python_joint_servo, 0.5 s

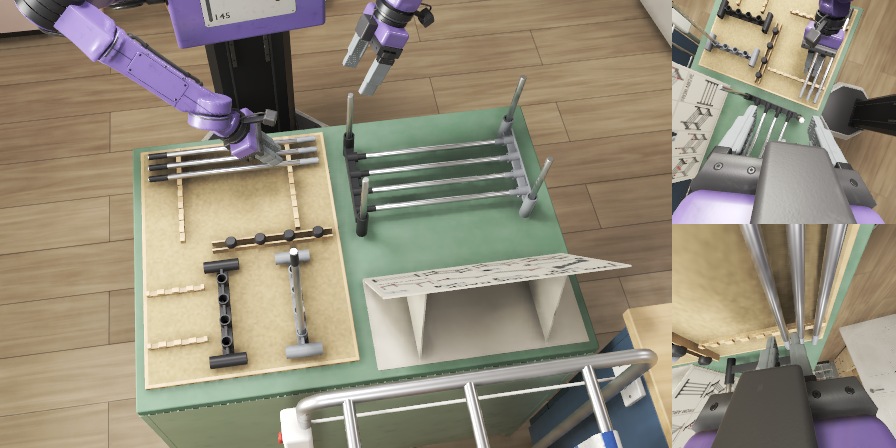R joints 135 22 35 123 -22 -20 137, 404 -13 64, 3 53 -85, -100 9 2, 19. L joints 130 67 81 119 -30 -91 -4, 427 163 304, 21 -46 -86, -98 -12 -17, 74. Torso joints 675. Base. Camera 1274 -91 1357, -46 12 -88, 23 97 1
right.servo_j([2.363, 0.388, 0.612, 2.141, -0.376, -0.349, 2.386])
right.gripper.move(0.019)
left.servo_j([2.274, 1.175, 1.407, 2.082, -0.516, -1.596, -0.063])
left.gripper.move(0.074)
torso.move(0.675)
base.move(0.000, 0.000, 0.000)

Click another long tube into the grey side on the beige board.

right.servo_j([2.323, 0.359, 0.595, 2.129, -0.396, -0.303, 2.363])
left.servo_j([2.273, 1.175, 1.407, 2.081, -0.516, -1.596, -0.064])
